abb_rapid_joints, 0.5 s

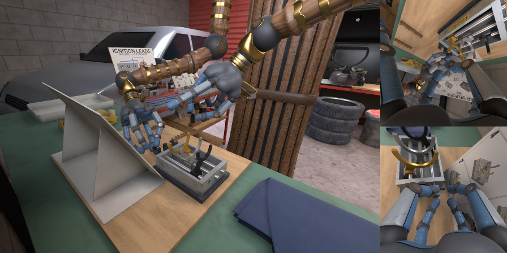R joints 45 -2 -10 79 48 -89 18, 518 -280 81, 32 69 -65, 60 -68 -42, 34, tips 0 -27 179, 27 0 179, 0 27 179, -27 0 179. L joints 22 64 -133 112 8 -44 37, 422 -153 206, 24 -55 -80, 16 83 -53, 16, tips 0 18 179, 146 0 158, 0 -18 179, -146 0 157. Torso joints 651. Base. Camera 876 114 395, -77 -48 -42, -54 84 3
T_ROB_R: MoveAbsJ [44.6,-2.4,-10.1,79.5,48.0,-88.7,17.8], vmax, fine, tool0;
T_ROB_R: g_MoveTo 34.1;
T_ROB_R: Set_thumb [0.0,-26.8,178.9];
T_ROB_R: Set_index [26.7,0.0,179.0];
T_ROB_R: Set_middle [-0.2,26.9,178.8];
T_ROB_R: Set_ring [-26.9,0.1,179.1];
T_ROB_L: MoveAbsJ [21.9,63.6,-133.1,112.0,8.4,-44.2,37.1], vmax, fine, tool0;
T_ROB_L: g_MoveTo 15.9;
T_ROB_L: Set_thumb [0.0,17.9,178.8];
T_ROB_L: Set_index [145.9,0.0,157.7];
T_ROB_L: Set_middle [-0.2,-17.6,179.2];
T_ROB_L: Set_ring [-146.2,0.0,157.5];
Set_torso [650.8];
Set_base [0.0,0.0,0.0];

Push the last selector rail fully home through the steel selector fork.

T_ROB_R: MoveAbsJ [44.4,-1.9,-10.1,78.1,48.1,-87.9,17.1], vmax, fine, tool0;
T_ROB_R: g_MoveTo 34.2;
T_ROB_R: Set_index [27.3,-0.2,178.7];
T_ROB_R: Set_middle [-0.5,26.9,178.8];
T_ROB_R: Set_ring [-26.3,-0.2,179.2];
T_ROB_L: MoveAbsJ [21.9,63.6,-133.1,112.0,8.5,-44.2,37.1], vmax, fine, tool0;
T_ROB_L: g_MoveTo 16.4;
T_ROB_L: Set_thumb [0.0,17.4,178.1];
T_ROB_L: Set_index [145.9,0.0,157.9];
T_ROB_L: Set_middle [-0.1,-17.5,179.3];
T_ROB_L: Set_ring [-146.1,0.0,157.6];
